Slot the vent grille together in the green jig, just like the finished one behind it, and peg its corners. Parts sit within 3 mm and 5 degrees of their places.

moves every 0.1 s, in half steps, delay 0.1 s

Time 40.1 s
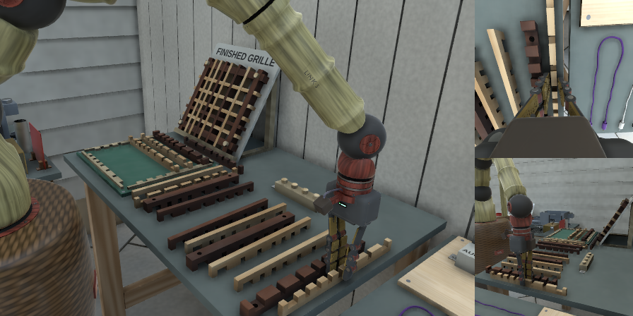C522 R555623411501600499563499422018e477484404

hold
hold
hold
hold
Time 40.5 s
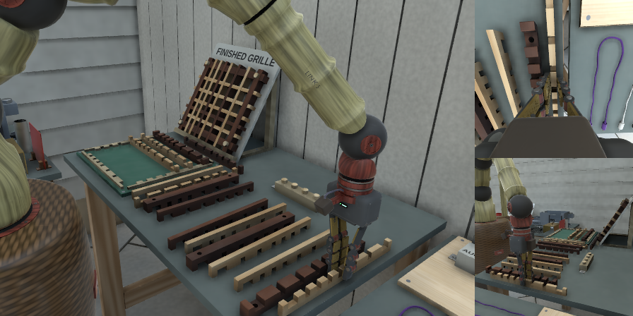C522 R555624411500600499563499422012e477484404

R497496500
hold
hold
hold
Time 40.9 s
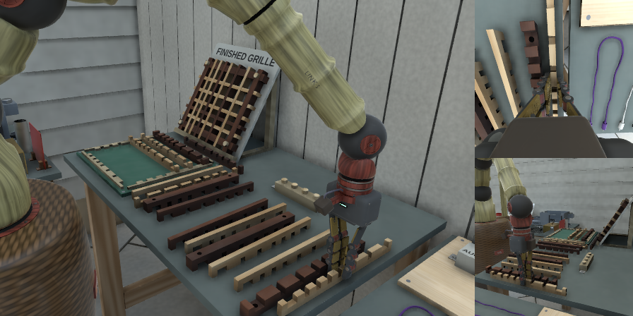C522 R555624411500600499563499422011e477484404

R497478500
R495456504
R480436520
R458434540500502500500
